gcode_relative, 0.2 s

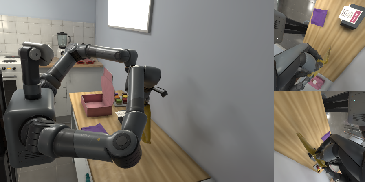R 560 -37 1104, 62 58 -52, -73 18 -66, 0, tips 15 41 124, 24 52 125, 6 52 126, -13 48 121. L 569 53 1116, 63 -44 -64, 67 -12 74, 0, tips 17 -42 123, 24 -55 124, 6 -52 125, -13 -48 121. Base. Camera 122 -859 1478, 40 86 -32, 91 -39 9

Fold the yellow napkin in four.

T1 G91 G1 X-0.2 Y-5.3 Z2.6 A-5.2 B-4.1 C1.1 S0.0
T2 G91 G1 X-3.8 Y-1.1 Z-3.2 A-2.7 B-2.3 C0.6 S0.0
